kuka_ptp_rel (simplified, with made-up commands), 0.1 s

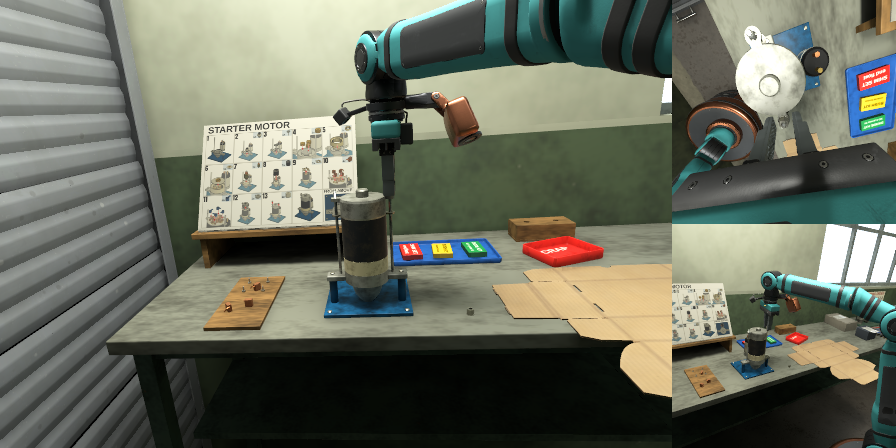R joints 1 4 85 0 91 121, 702 -8 238, 0 0 -100, 85 -53 0, 24. Camera 61 352 385, 90 -35 -28, -38 -92 -8

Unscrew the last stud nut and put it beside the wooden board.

PTP_REL {A1 -0.02, A2 -0.07, A3 0.14, A4 0.07, A5 -0.26, A6 -2.11}
GRIP(0.0)
